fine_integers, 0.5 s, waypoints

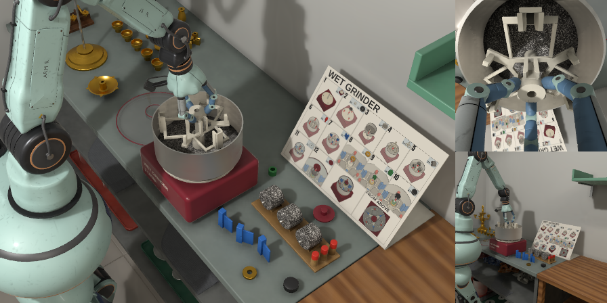R 390 -20 268, 19 -10 -98, 86 49 11, 34, tips 0 -25 145, 23 13 146, -21 12 146. Base. Camera -258 -1009 1365, 41 55 -73, 80 -60 0
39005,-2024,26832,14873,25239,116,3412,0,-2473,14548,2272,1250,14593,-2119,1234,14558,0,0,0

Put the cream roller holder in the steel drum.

38999,-2022,24020,14492,25057,10,1983,0,-596,13665,-347,-141,13192,328,-32,13173,-6,4,-1
